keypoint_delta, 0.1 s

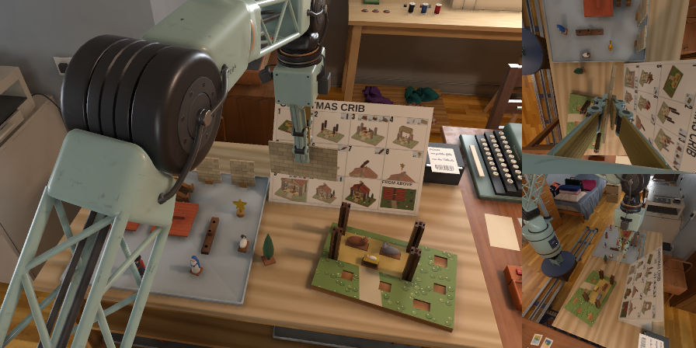R 86 634 777, 7 100 -3, 31 1 95, 5. Base. Camera 888, -1 67 74, 100 2 0

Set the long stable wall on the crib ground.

R550503479506500502504500493 B500500500
